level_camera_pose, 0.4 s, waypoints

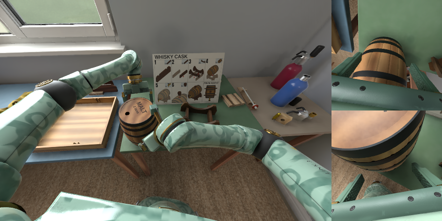R -51 415 211, -36 85 39, 74 0 68, 110. L -129 412 366, 10 85 -52, 98 1 20, 110. Base. Head 8 50. Camera 1306, 0 77 64, 100 0 0
R487604303464585539574500568110 L468603342510585448598501520110 B500500500 E500500

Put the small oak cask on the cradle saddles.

R485607307462585536569500573110 L467607337513585449596501526110
